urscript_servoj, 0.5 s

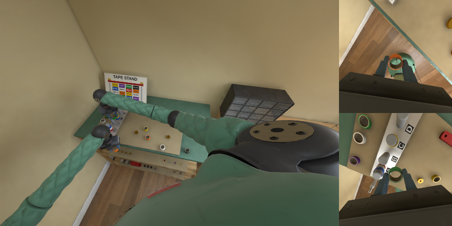R joints 45 8 -51 81 39 -104 50, 815 67 970, -1 -1 -100, 0 -100 1, 37. L joints 28 36 -54 117 44 -100 48, 583 127 913, 0 0 -100, -21 -98 0, 37. Torso joints 903. Base. Camera 132 -35 1658, 56 -32 -76, -50 -87 1
servoj([0.7910, 0.1463, -0.8958, 1.4084, 0.6867, -1.8223, 0.8649]) # right
rq_move(169) # right
servoj([0.4864, 0.6359, -0.9457, 2.0336, 0.7673, -1.7531, 0.8295]) # left
rq_move(170) # left
set_torso([0.903])
set_base([0.000, 0.000, 0.0000])

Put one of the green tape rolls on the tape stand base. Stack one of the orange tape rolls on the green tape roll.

servoj([0.8478, 0.0783, -0.8960, 1.2835, 0.6770, -1.7901, 0.8358]) # right
rq_move(187) # right
servoj([0.4866, 0.6348, -0.9464, 2.0349, 0.7663, -1.7546, 0.8312]) # left
rq_move(188) # left
set_base([0.000, 0.000, 0.0002])
